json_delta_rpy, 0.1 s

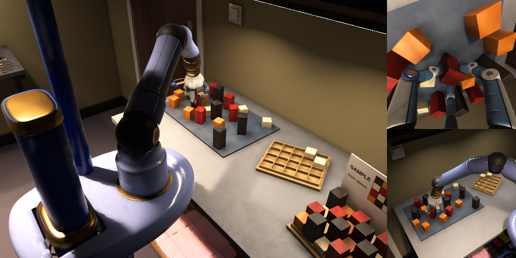R 562 422 71, 20 17 -97, 73 64 26, 38, tips 0 -25 145, 25 13 146, -25 12 145. Base. Camera -231 -653 817, 48 67 -57, 80 -60 -2

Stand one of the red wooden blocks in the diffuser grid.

{"arm": {"position": {"x": 1.0, "y": -1.0, "z": 12.0}, "grip": 0.16}}
